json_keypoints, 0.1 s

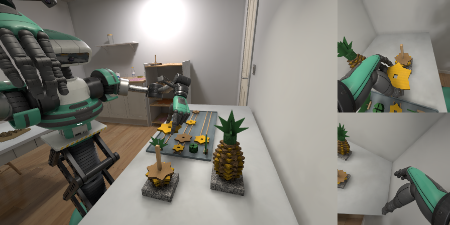R 548 -248 429, 0 0 -100, 100 0 0, 96, tips 15 -12 123, 21 106 124, 4 106 125, -13 107 122, -28 104 102. L 543 135 180, -27 -31 -91, -73 68 -2, 51, tips 15 -1 125, 15 -89 126, 6 -45 63, -10 -42 56, -22 -42 51. Base. Camera 887 -351 468, -54 76 -35, 83 56 -7
{"right": {"points": [547.3, -248.1, 548.9, 489.8, -248.2, 428.6, 605.8, -248.3, 429.1], "thumb": [15.0, -12.0, 123.1], "index": [21.1, 105.6, 124.2], "middle": [4.0, 106.3, 125.3], "ring": [-12.5, 106.7, 121.6], "little": [-28.1, 104.4, 102.2]}, "left": {"points": [575.3, 172.7, 288.7, 516.9, 159.0, 178.9, 568.7, 110.8, 180.2], "thumb": [15.2, -1.0, 125.1], "index": [15.3, -88.8, 125.7], "middle": [6.2, -44.8, 63.3], "ring": [-10.0, -42.0, 56.4], "little": [-21.8, -41.7, 51.0]}, "base": [0.0, 0.0, 0.000]}

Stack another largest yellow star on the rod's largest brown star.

{"right": {"points": [547.4, -248.3, 548.8, 489.8, -248.3, 428.6, 605.8, -248.3, 429.0], "thumb": [14.9, -12.0, 123.1]}, "left": {"points": [616.4, 132.5, 301.2, 564.6, 114.5, 190.8, 605.1, 76.2, 192.2], "thumb": [15.9, -11.9, 125.6], "index": [15.9, -78.7, 126.1], "middle": [6.2, -44.9, 63.2], "ring": [-10.1, -42.1, 56.3], "little": [-21.4, -41.3, 51.4]}, "base": [0.0, 0.1, 0.000]}
